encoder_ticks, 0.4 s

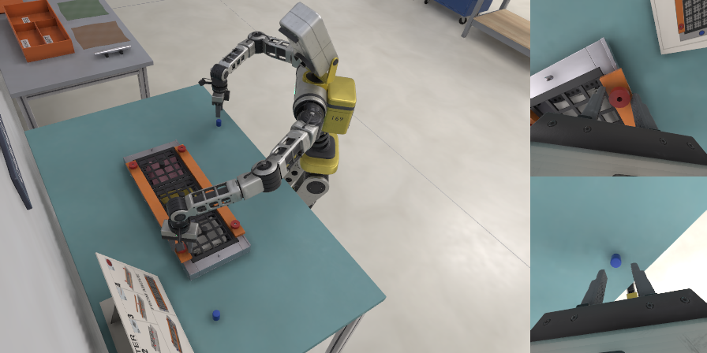R joints 82 34 -90 102 83 -87 68, 433 -116 78, 0 0 -100, -1 -100 0, 44. L joints 91 69 -109 46 -77 78 -113, 425 629 72, 0 0 -100, 100 3 0, 46. Torso joints 447. Base. Camera 178 1372 1267, 0 -69 -73, -99 -10 9
2984,2439,1021,3203,2991,1060,2821,44,3089,2829,807,2566,1169,2933,765,46,447,0,0,2048

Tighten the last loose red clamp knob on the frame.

2983,2439,1020,3203,2990,1061,2821,44,3099,2822,782,2557,1187,2930,1314,46,448,0,0,2048
